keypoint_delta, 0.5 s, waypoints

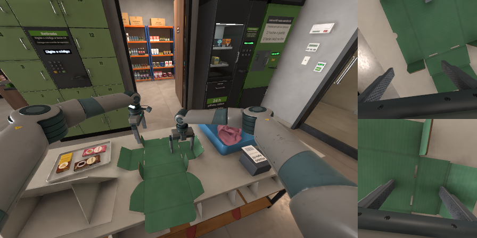R 19 612 545, 0 100 0, 98 0 21, 120. L -239 517 591, 3 100 4, 0 4 -100, 128. Base. Camera 627, 0 56 83, 100 0 0

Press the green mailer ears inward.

R501518501496500497504500499 L499545481526495494463507488 B500500500
